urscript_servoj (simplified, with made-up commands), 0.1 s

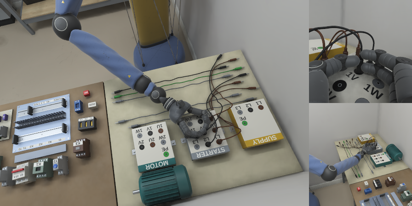R joints 51 34 -82 74 23 -2 150, 1065 -92 81, 86 52 -3, 52 -85 7, 2, tips 0 -13 159, 15 10 160, -15 12 161. Torso joints 810. Camera 1202 -291 846, -40 4 -92, 31 95 -9
servoj([0.8956, 0.5928, -1.4295, 1.2917, 0.4042, -0.0268, 2.6196])
rq_move(252)
set_thumb([0.000, -0.013, 0.159])
set_index([0.015, 0.010, 0.160])
set_middle([-0.015, 0.012, 0.161])
set_torso([0.810])

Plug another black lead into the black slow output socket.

servoj([0.8961, 0.5981, -1.4253, 1.3034, 0.3953, -0.0354, 2.6155])
rq_move(249)
set_thumb([0.000, -0.018, 0.157])
set_index([0.015, 0.018, 0.159])
set_middle([-0.015, 0.017, 0.159])
set_torso([0.809])
